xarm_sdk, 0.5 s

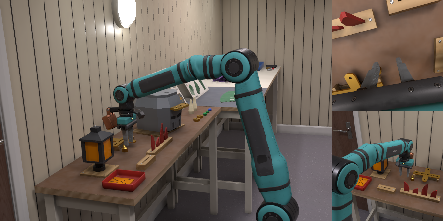R 746 44 71, 0 0 -100, -22 98 1, 40. Camera -378 1415 641, 54 -81 -24, -84 -54 -4
arm.set_servo_cartesian([745.7, 44.4, 71.0, 179.7, -0.2, -167.3])
arm.set_gripper_position(309)

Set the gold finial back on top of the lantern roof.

arm.set_servo_cartesian([801.1, 10.2, 70.1, 180.0, 0.1, -167.3])
